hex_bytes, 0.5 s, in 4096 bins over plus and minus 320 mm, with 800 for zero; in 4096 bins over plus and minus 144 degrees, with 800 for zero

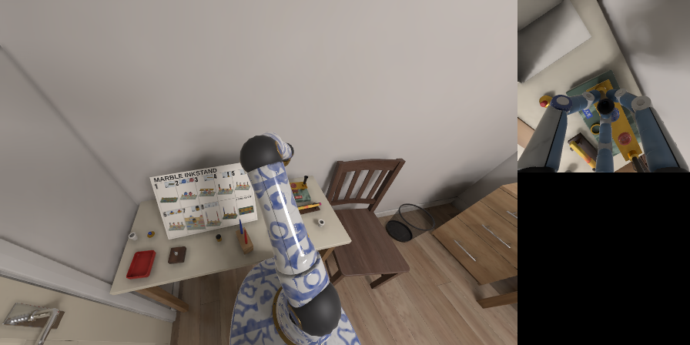R 62 674 606, -17 96 21, 74 -1 67, 10, tips 0 -14 146, 11 6 147, -9 9 146. Base. Camera 1599, 0 70 71, 100 0 0

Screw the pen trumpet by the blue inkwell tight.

8037FF8007FC802B89FFF8068018018008008007F87F97FD800800800
